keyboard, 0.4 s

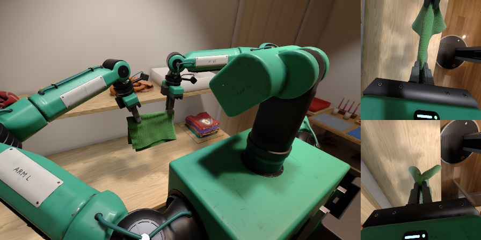R -26 370 709, -10 99 -7, 51 -1 -86, 8. L -150 375 634, 26 95 15, 51 0 -86, 9. Base. Camera 757, 3 51 86, 100 -7 0

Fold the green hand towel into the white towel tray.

R> x3 L> x4
